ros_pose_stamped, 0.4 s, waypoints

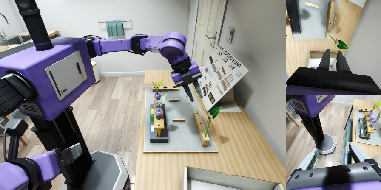R 345 -328 1107, -31 69 -66, 83 54 17, 94. L 660 45 1089, 46 -1 -89, 86 26 44, 23. Base. Camera 642 -479 1449, -29 77 -57, 95 31 -6
right_pose: {position: {x: 0.3454, y: -0.3285, z: 1.1065}, orientation: {x: -0.403, y: -0.816, z: -0.261, w: 0.321}}
right_gripper: {position: 0.0940}
left_pose: {position: {x: 0.6596, y: 0.0452, z: 1.0886}, orientation: {x: 0.594, y: 0.769, z: 0.139, w: 0.192}}
left_gripper: {position: 0.0235}
base: {forward: 0.0000, left: 0.0000, turn_left: 0.000}

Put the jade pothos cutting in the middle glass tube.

right_pose: {position: {x: 0.3450, y: -0.3282, z: 1.1068}, orientation: {x: -0.403, y: -0.816, z: -0.262, w: 0.321}}
left_pose: {position: {x: 0.7102, y: 0.0470, z: 1.0161}, orientation: {x: 0.586, y: 0.775, z: 0.132, w: 0.197}}
base: {forward: 0.0002, left: 0.0000, turn_left: 0.000}
